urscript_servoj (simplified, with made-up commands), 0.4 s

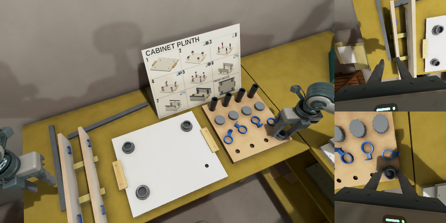R joints 85 84 -84 125 -90 91 -120, 427 -470 41, 0 0 -100, -34 -94 0, 58. L joints 131 63 -124 108 108 -88 39, 532 422 170, 0 0 -100, 0 -100 0, 44. Torso joints 602. Base. Camera 245 114 817, 50 -19 -84, -37 -93 -1
right: servoj([1.4891, 1.4698, -1.4709, 2.1772, -1.5732, 1.5883, -2.0880])
right: rq_move(139)
left: servoj([2.2940, 1.1002, -2.1651, 1.8786, 1.8787, -1.5412, 0.6806])
left: rq_move(167)
set_torso([0.602])
set_base([0.000, 0.000, 0.0000])

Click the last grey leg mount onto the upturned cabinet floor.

right: servoj([1.4876, 1.4694, -1.4708, 2.1760, -1.5725, 1.5888, -2.0888])
right: rq_move(201)
set_base([0.000, 0.000, -0.0001])
